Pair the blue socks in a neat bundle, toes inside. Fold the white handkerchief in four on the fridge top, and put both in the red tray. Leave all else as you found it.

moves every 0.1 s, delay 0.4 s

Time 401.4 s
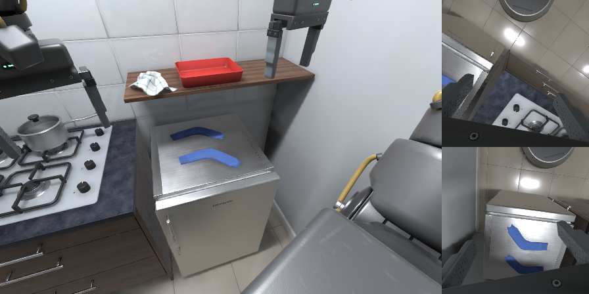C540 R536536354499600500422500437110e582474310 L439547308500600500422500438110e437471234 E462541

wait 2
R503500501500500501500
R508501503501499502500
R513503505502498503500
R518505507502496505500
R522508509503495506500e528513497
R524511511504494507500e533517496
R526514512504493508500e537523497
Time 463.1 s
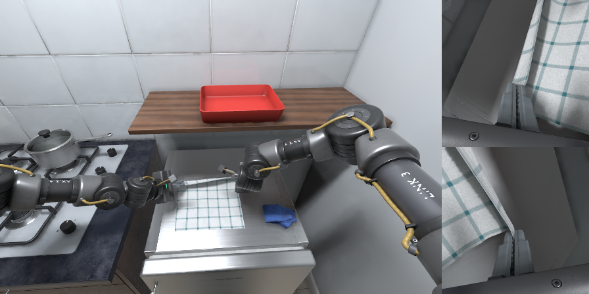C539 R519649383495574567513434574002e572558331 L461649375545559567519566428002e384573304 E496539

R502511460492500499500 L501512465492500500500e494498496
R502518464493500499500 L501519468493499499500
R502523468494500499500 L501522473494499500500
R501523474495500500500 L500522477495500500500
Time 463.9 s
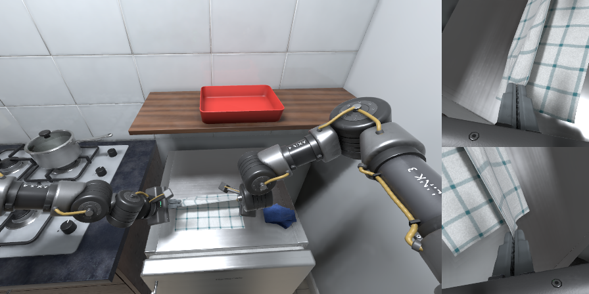C539 R521650354496585553511448585002e572554332 L463650350546570555520552417002e377568300 E496539

hold
hold
hold
R501502498499500500500 L499501498
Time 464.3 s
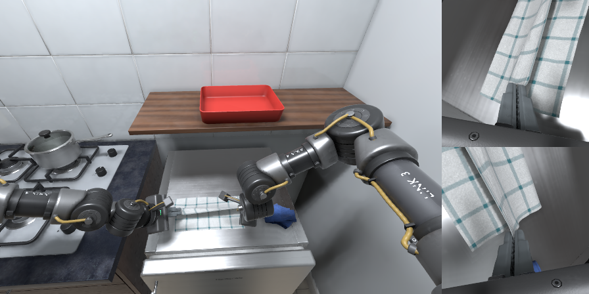C539 R521654349496586551511450586002e571558332 L463654346546571553520550416002e376571299 E496539

R501504496 L500503495
R501507492499501500500 L500505492499500500500
R501509490498501500500 L500507490498500500500
R501510488498500499500 L500508488
R501509489498500499500 L500508487498499501500
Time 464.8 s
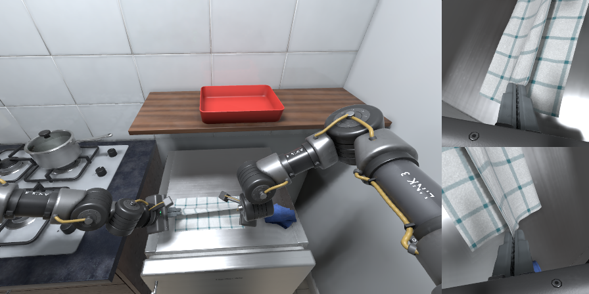C539 R521654349496586550511451586002e571558332 L463654346547571552520549415002e376571299 E496539

R501507491 L500506490
R501505494499500500500 L500505494499500500500
R501503497 L500503497
hold
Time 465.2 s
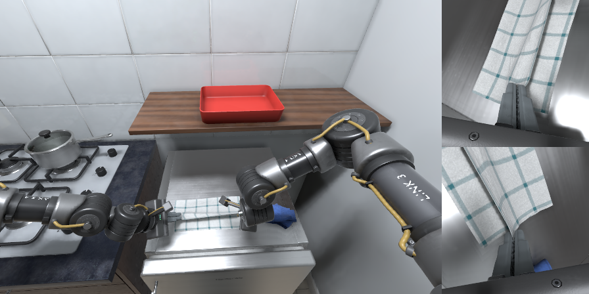C539 R521658345497588548512452587002e570561332 L463657342547572551520548414002e376573298 E496539

hold
R500500499500500500514 L499500499499500501514
R500499498 L500499497
R500497495 L501496494500500500500
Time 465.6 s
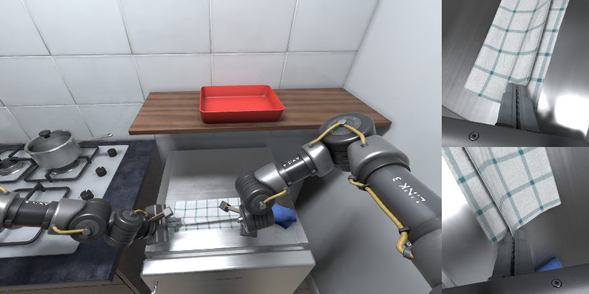C539 R522660343497588547511453588002e570563332 L463659339547573550520547414002e375575297 E496539

R500494492 L501493492
R500488490500501501500e495488501 L502486492499498500500e498490502
R500482490500503502500 L504480495498495499500e505482508
R500480493501509507500 L511478504494487498500e520476520
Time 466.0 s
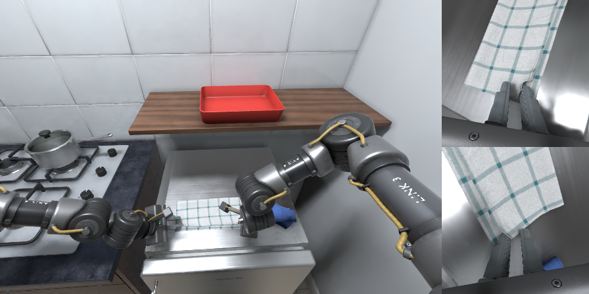C539 R522660342497588547511453588016e570563331 L463659338546574550519546413016e375574297 E496539

R499483496502515512500 L517481514489479497500e537473530
R499490499503522517500 L524485524485472497500e549482535
R499497501504527521500 L528491530482467496500e557492534
R498501501504531524500e491501500 L529494532481462495500e566495531
